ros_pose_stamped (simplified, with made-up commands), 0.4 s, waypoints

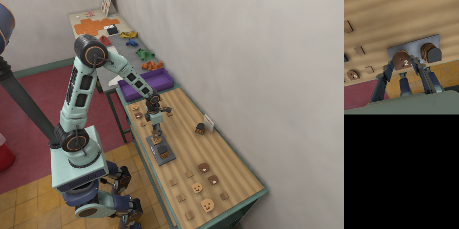R 411 60 112, 0 0 -100, 0 -100 0, 56. Base. Camera 216 -612 995, 28 62 -73, 90 -44 -3
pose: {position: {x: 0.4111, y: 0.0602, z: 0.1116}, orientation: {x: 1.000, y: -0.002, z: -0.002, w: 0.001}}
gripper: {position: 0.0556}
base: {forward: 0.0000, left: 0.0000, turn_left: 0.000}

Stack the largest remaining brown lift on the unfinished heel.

pose: {position: {x: 0.3997, y: 0.0601, z: 0.1005}, orientation: {x: 1.000, y: -0.002, z: -0.001, w: 0.000}}
gripper: {position: 0.0463}
